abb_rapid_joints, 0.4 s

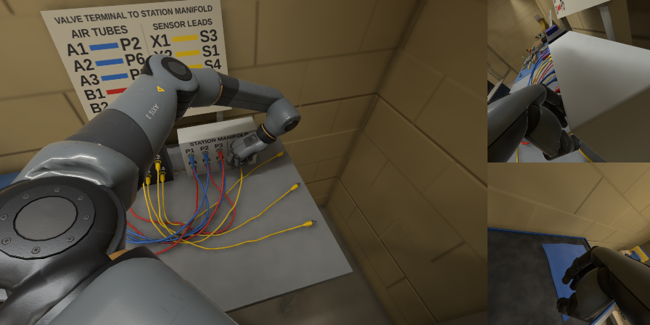R joints 101 128 -95 130 -108 103 -75, 348 -451 316, -1 1 -100, 3 -100 -1, 23, tips 17 27 123, 25 66 124, 6 66 125, -13 40 67. L joints 77 51 -104 57 -88 97 -15, 540 354 70, 2 12 -99, 80 -60 -6, 22, tips 17 -27 123, 25 -67 125, 6 -66 125, -13 -41 66. Torso joints 757. Base. Head 35 48. Camera 115 45 650, 55 38 -74, 57 -82 0
T_ROB_R: MoveAbsJ [101.2,127.8,-94.5,129.8,-108.1,102.6,-75.4], vmax, fine, tool0;
T_ROB_R: g_MoveTo 22.5;
T_ROB_R: Set_thumb [16.8,26.9,123.3];
T_ROB_R: Set_index [25.2,65.8,124.4];
T_ROB_R: Set_middle [5.6,66.1,124.6];
T_ROB_R: Set_ring [-13.1,40.3,66.5];
T_ROB_L: MoveAbsJ [76.6,50.6,-103.6,57.1,-87.9,97.1,-14.6], vmax, fine, tool0;
T_ROB_L: g_MoveTo 22.4;
T_ROB_L: Set_thumb [16.9,-27.3,123.3];
T_ROB_L: Set_index [25.3,-66.5,124.8];
T_ROB_L: Set_middle [5.6,-65.9,124.6];
T_ROB_L: Set_ring [-13.1,-40.6,66.2];
Set_torso [757.3];
Set_base [0.0,0.0,0.0];
Set_head [35.1,48.1];

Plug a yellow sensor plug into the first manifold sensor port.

T_ROB_R: g_MoveTo 22.4;
T_ROB_R: Set_thumb [16.5,27.0,123.5];
T_ROB_R: Set_index [25.3,65.7,124.4];
T_ROB_R: Set_middle [5.6,66.7,124.3];
T_ROB_R: Set_ring [-13.5,40.2,66.6];
T_ROB_L: MoveAbsJ [81.0,54.0,-104.1,74.0,-92.2,96.5,-13.5], vmax, fine, tool0;
T_ROB_L: g_MoveTo 22.5;
T_ROB_L: Set_thumb [16.9,-26.3,123.7];
T_ROB_L: Set_index [25.0,-67.0,124.8];
T_ROB_L: Set_middle [5.6,-65.8,124.7];
T_ROB_L: Set_ring [-13.5,-40.7,65.9];
Set_head [35.0,48.1];
